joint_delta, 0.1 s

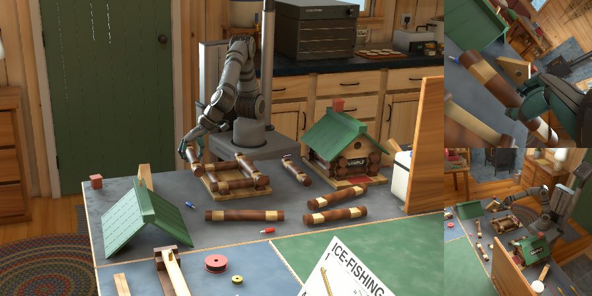R joints 58 13 13 108 -48 49 89, 302 -378 902, 0 0 -100, -27 -96 0, 28, tips 13 19 104, 17 59 105, 3 60 105. Torso joints 453. Base. Camera 1806 -1110 1573, -82 46 -35, 49 87 0

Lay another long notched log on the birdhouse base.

R448469529541497527553485t502524493i500484495m500491497 B500500500
